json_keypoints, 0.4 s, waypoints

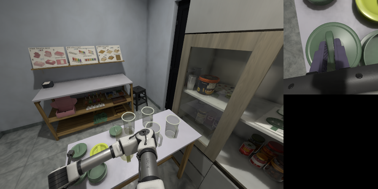R 461 456 820, 42 37 -83, 66 -75 0, 14. Base. Head 14 29. Camera 259 23 1472, 85 22 -48, 25 -97 0
{"arm": {"points": [410.8, 410.6, 919.1, 450.2, 468.3, 820.1, 472.6, 442.9, 820.0]}, "base": [0.0, 0.0, 0.000], "head": [0.251, 0.499]}

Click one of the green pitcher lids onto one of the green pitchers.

{"arm": {"points": [445.1, 371.0, 1023.0, 483.5, 426.7, 923.4, 498.1, 413.0, 923.3]}, "base": [0.0, 0.2, 0.000]}
